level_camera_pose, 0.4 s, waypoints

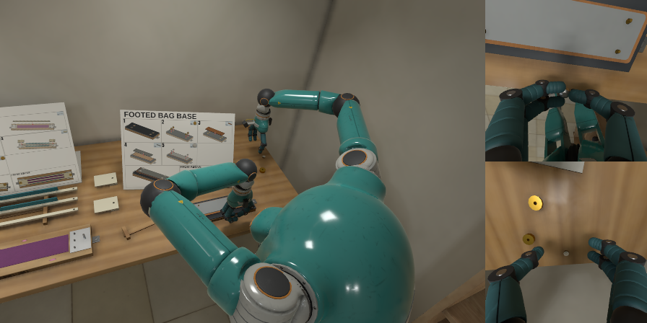R 174 811 1037, 0 100 1, -36 -1 93, 68, tips 0 -43 146, 12 42 146, -12 41 147. L 95 855 659, 0 100 1, 88 -1 47, 4, tips 0 12 129, 12 -9 131, -12 -9 130. Base. Camera 1700, 9 66 74, 99 -14 0
R543703509500600501464499593068t500500500i500500500m500500500 L524714415500600501588499547004t500500500i500500500m500500500 B500500500

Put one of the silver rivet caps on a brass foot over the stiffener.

R543703509500600501464499593069 L532709430501600500591499541001t500499499i500501499m500501499
